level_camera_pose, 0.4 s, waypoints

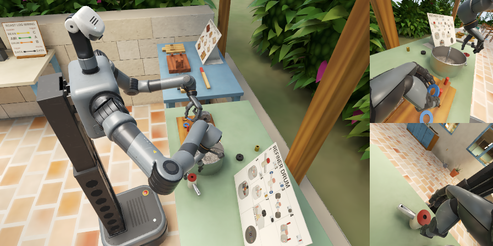R 19 903 638, 0 100 0, -91 0 -42, 62, tips 17 8 124, 27 86 125, 6 86 124, -13 40 66. L 16 900 1030, -43 75 -51, -84 -12 53, 31, tips 17 -22 123, 26 -69 124, 6 -70 125, -13 -42 57. Base. Camera 1011, -1 67 74, 100 2 0
R505726410500600500409500458062t500500500i500500500m500500500r500500500 L504725508457575449416488553031t500500500i500500500m500500500r500500500 B500500500

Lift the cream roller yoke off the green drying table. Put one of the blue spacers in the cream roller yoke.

R505737410501600501408501460061 L504725508457575449416488553017t502479495i499511497m500511496r500501500
